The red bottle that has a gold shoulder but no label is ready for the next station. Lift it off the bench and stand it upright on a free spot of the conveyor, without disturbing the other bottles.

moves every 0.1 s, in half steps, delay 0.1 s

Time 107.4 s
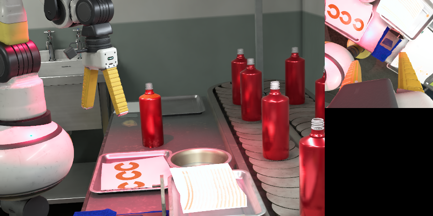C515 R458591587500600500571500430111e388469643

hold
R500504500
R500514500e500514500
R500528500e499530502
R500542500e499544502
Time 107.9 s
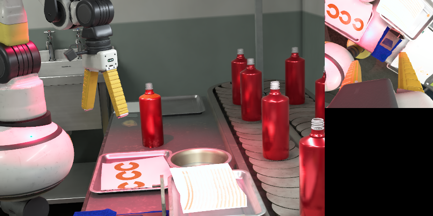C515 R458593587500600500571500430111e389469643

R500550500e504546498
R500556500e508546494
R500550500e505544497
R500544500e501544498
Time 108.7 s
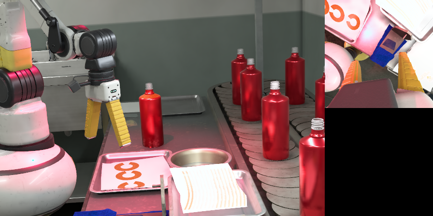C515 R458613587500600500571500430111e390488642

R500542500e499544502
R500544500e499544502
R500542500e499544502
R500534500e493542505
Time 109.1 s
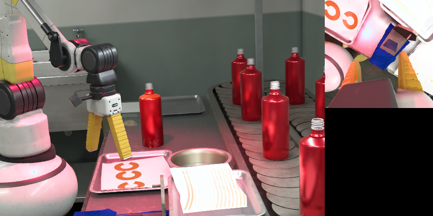C515 R458622587500600500571500430111e390497642

R500524500e491536508
hold
hold
hold
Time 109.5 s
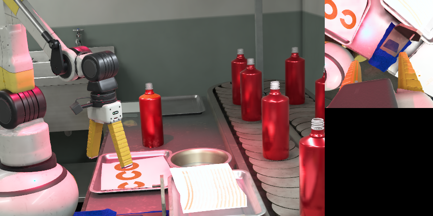C515 R458626587500600500571500430111e388504643

hold
hold
R504502524501494498500
R510502552503488497500
R514502581505482491500
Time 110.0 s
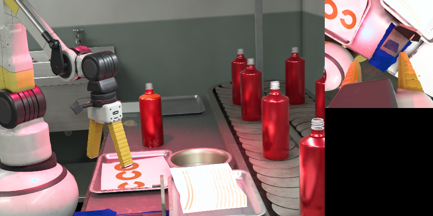C515 R458626588500600500572500431111e388504643

R516502598510480485500
R517502609515478481500
R519502613519478480500
R521502617524476481500
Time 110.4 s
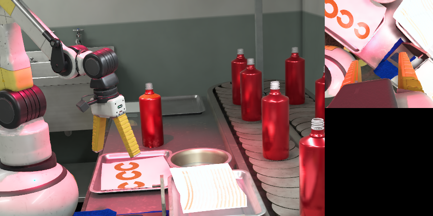C515 R461627607508599506581497441111e379504648

R521500620526476480500
R522500619529476480500
R521502617531476481500
R521502617532478482500
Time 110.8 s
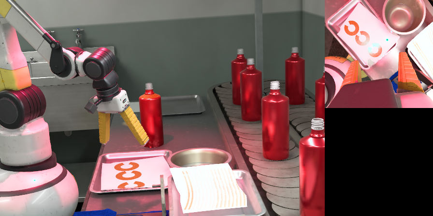C515 R466627631519595523589494455111e374505649

R521500617534478487500
R519500619534480489500
R521502617536480491500
R518502618535482492500
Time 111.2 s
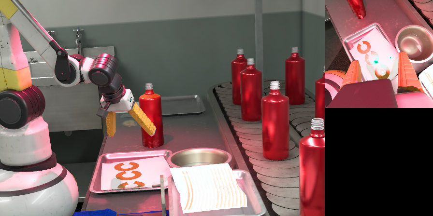C515 R470628656523586546594493467111e380504646

R519500619535482495500
R519500619534484497500
R521500617533486501500
R521502617530486501500
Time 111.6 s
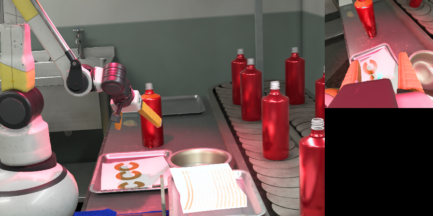C515 R474628680519573566597495477111e397504643

R519502616529488503500
R517502606522488502500
R515502595514488501500
R512502580509488502500
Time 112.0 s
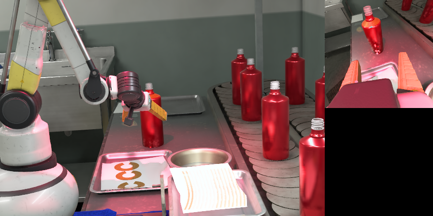C515 R478629703512560579599499485111e416508647

R511502563504490501500
R505500532503494500500
R501500511
hold
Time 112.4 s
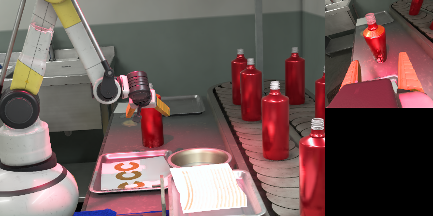C515 R480629716506558581600500492111e422511651

hold
hold
hold
R502506517
R504512537
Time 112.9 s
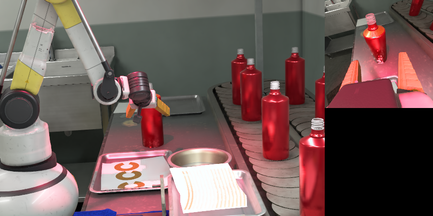C515 R480629716506557582600500492111e423511651

R506518556500502500500
R505522563500506500500
R504524571500506500500
R504524571
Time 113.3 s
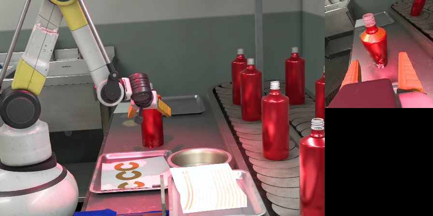C515 R481632726508557582600500491111e427513657

R503520559500500500500
R502516548500496500485
R501512537
R501508527500496500500
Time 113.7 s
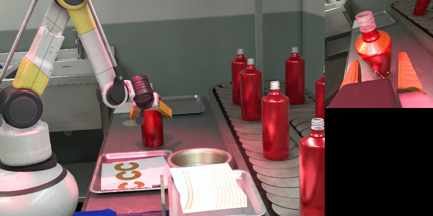C515 R482637739508557582600500491111e431517664

R500504516
hold
hold
R500500500500500500476
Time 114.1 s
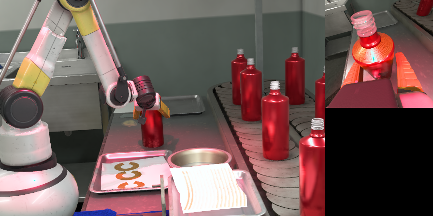C515 R482638743506558582600500492096e432518666

hold
hold
hold
R500498500
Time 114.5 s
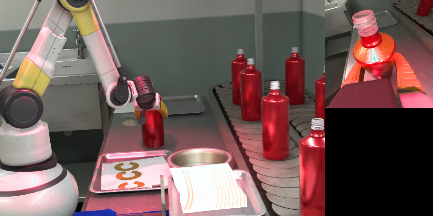C515 R482638743506557582600500492081e432518667

R500488500
R500472500
R500454497
R500440497
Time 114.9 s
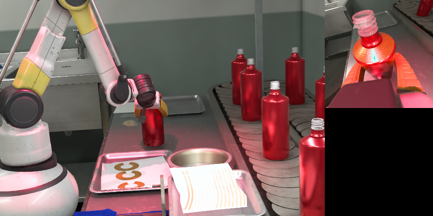C515 R483636743506558581600500493081e430517665

R500432497
R498432499
R500440500
R500452500
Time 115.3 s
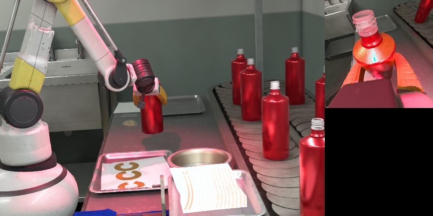C515 R482623742506558581600500493081e418510659

R500472500
R500488500
hold
hold
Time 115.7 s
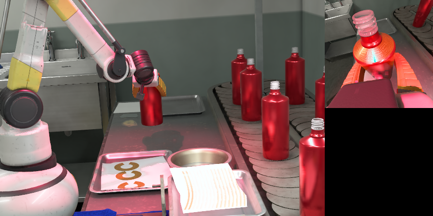C515 R482617743506558582600500492081e412508656

R516498493500506500500
R537498486500514500500
R556498481500520500500
R570498477500526500500
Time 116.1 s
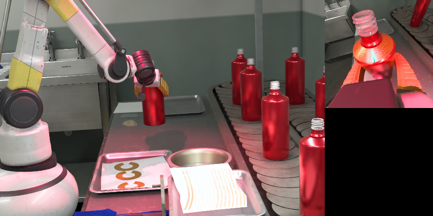C515 R486617742510557581599500488081e413508656

R584498473500534500500
R595498469500538497500
R595498469500540497500
R595498469500540500500
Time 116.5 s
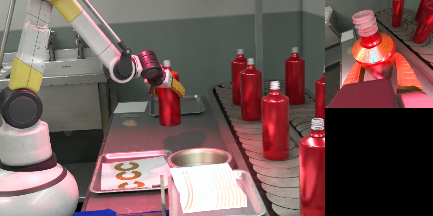C515 R503617736527557577594500467081e416509656

R596498467500540500500
R597498466498540499500
R595496469498540499500
R596496467500540500500
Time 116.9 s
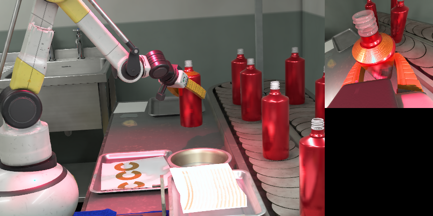C515 R523617730547558567582500443081e420511657

R600496466501540498500
R600498466500540497500
R602496467498540499500
R605496467498538499500
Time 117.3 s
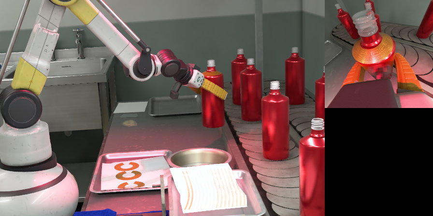C515 R543617723563557552563501422081e426514659

R600498466500536500500
R593496468500530497500
R585496471500524497500
R576498474498518499500
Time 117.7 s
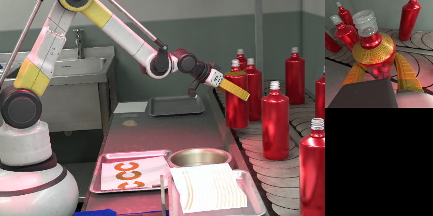C515 R564617716574558535542500409081e435519662

R566504476500514500500
R555510480500508500500
R543518486
R528524491500502500500
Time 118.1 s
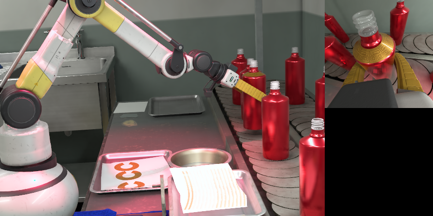C515 R578618711577558527533500406081e442524663

R512524494
R503520497498502499500
R498512499
R499508502500500500500
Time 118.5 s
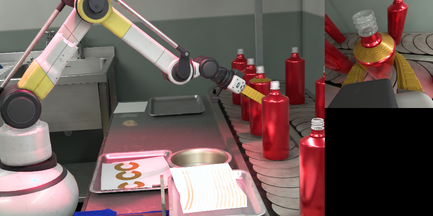C515 R582623709578557526532500405081e447528664

hold
hold
hold
R499502502500500500528
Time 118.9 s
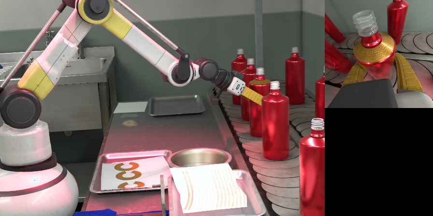C515 R582624710578557526532500405081e447528664

hold
hold
hold
hold
hold
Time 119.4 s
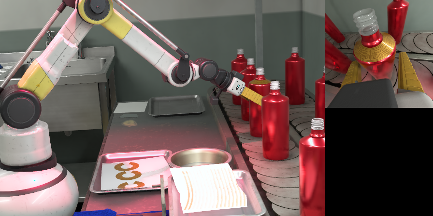C515 R582624710578557527532500405111e448529664

R491496495
R476488491
R457476483
R441468480
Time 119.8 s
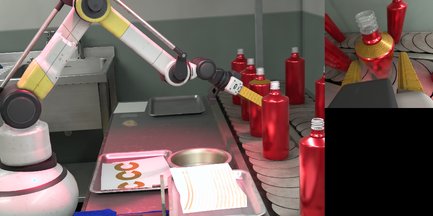C515 R579623709578557527532500405111e446527664

R432462476
R425458475
R426458473
R429458476
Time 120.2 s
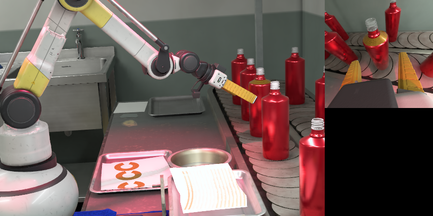C515 R564615704578557527532500405111e434518660

R440464479
R448470481
R465480487
R484490495
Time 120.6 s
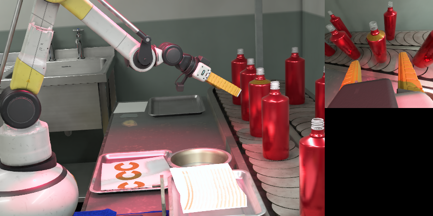C515 R552608699578557526532500405111e421510655

hold
hold
hold
hold
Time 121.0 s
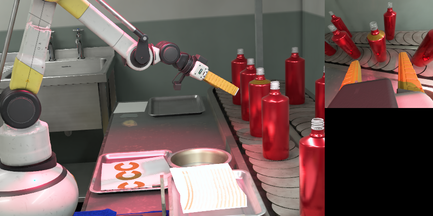C515 R551607699578557526532500405111e418509654

hold
hold
hold
hold
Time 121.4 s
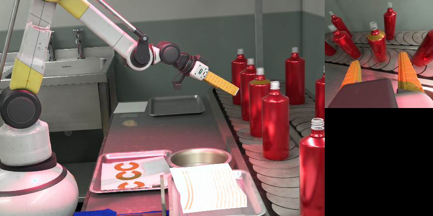C515 R551607699578557527532500405111e418509654

done
